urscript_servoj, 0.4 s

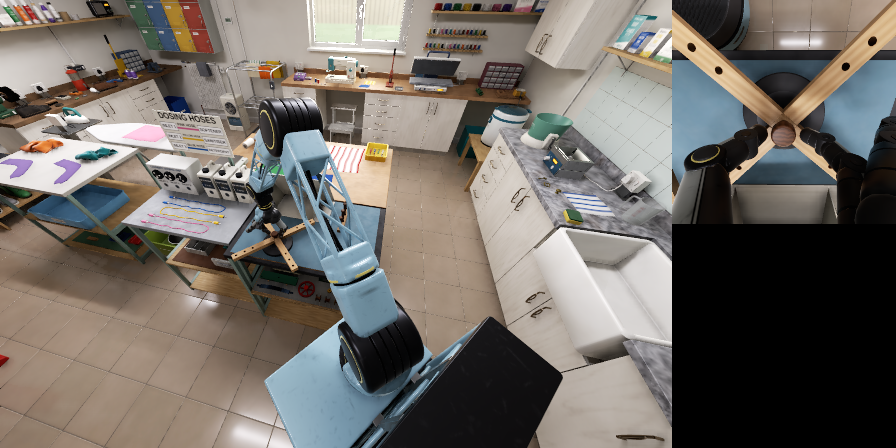R joints 11 49 10 95 -14 37 -29, 768 -43 107, 0 -1 -100, 80 59 -1, 43, tips 0 -34 176, 30 123 159, 0 32 178, -30 125 157. Torso joints 656. Base. Camera 4 155 947, 54 -41 -73, -61 -79 0
servoj([0.1864, 0.8611, 0.1811, 1.6641, -0.2453, 0.6397, -0.5061])
rq_move(183)
set_thumb([0.000, -0.034, 0.176])
set_index([0.030, 0.123, 0.159])
set_middle([0.000, 0.032, 0.178])
set_ring([-0.030, 0.125, 0.157])
set_torso([0.656])
set_base([0.000, 0.000, 0.0000])

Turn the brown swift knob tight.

servoj([0.3208, 0.8913, 0.3771, 1.6652, -0.4905, 0.6856, -1.1641])
rq_move(182)
set_index([0.030, 0.125, 0.157])
set_middle([0.000, 0.032, 0.179])
